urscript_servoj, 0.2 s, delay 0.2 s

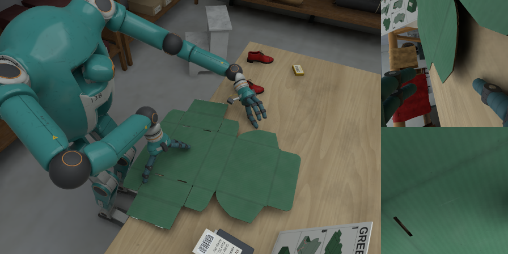R joints 79 46 -85 112 56 -77 24, 432 -106 799, 26 -4 -96, 42 90 7, 126, tips 0 -104 124, 12 101 130, -12 103 129. L joints 55 34 -29 49 -64 39 97, 709 172 855, 63 -70 -34, -15 32 -93, 75, tips 0 47 146, 12 -45 146, -12 -45 146. Torso joints 471. Base. Camera 721 -620 1674, -23 62 -75, 94 34 -1
servoj([1.3773, 0.8011, -1.4777, 1.9546, 0.9805, -1.3461, 0.4254]) # right
rq_move(0) # right
set_thumb([0.000, -0.104, 0.124]) # right
set_index([0.012, 0.101, 0.130]) # right
set_middle([-0.012, 0.103, 0.129]) # right
servoj([0.9518, 0.6013, -0.5056, 0.8486, -1.1186, 0.6737, 1.6894]) # left
rq_move(103) # left
set_thumb([0.000, 0.047, 0.146]) # left
set_index([0.012, -0.045, 0.146]) # left
set_middle([-0.012, -0.045, 0.146]) # left
set_torso([0.471])
set_base([0.000, 0.000, 0.0000])

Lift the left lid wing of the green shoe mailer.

servoj([1.3612, 0.8089, -1.4868, 1.9499, 0.9352, -1.3049, 0.4073]) # right
set_thumb([0.000, -0.099, 0.127]) # right
set_index([0.012, 0.099, 0.131]) # right
servoj([0.9594, 0.5946, -0.4991, 0.8353, -1.1145, 0.6778, 1.6775]) # left
rq_move(155) # left
set_thumb([0.000, 0.038, 0.145]) # left
set_index([0.012, -0.026, 0.147]) # left
set_middle([-0.012, -0.026, 0.147]) # left
set_torso([0.470])
set_base([0.000, 0.000, -0.0001])
